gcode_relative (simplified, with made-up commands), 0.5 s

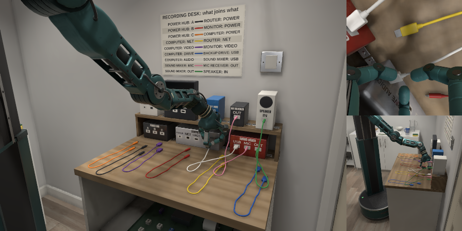R 540 390 44, 14 17 -97, -98 13 -12, 26, tips 0 -22 136, 18 10 136, -19 11 137. Base. Camera 213 -501 430, 17 95 -26, 98 -18 -2

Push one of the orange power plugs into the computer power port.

G91 G1 X-13.8 Y-23.5 Z10.6 A0.0 B0.0 C0.0 S26.6
M100 (index) -0.1 -0.2 1.5
